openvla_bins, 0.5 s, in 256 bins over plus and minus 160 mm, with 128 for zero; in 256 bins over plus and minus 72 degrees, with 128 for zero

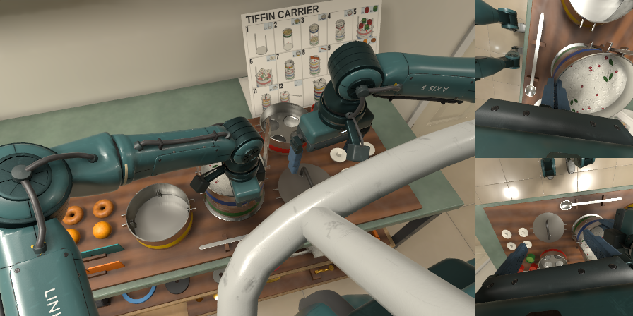R 162 -2 592, 2 55 83, -94 30 -18, 110. L 9 85 682, 2 55 84, -26 -81 53, 3. Base. Camera 748, -2 -55 -83

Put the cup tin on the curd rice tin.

132 117 163 128 146 155 121 125 119 114 127 128 128 43 128 128 128
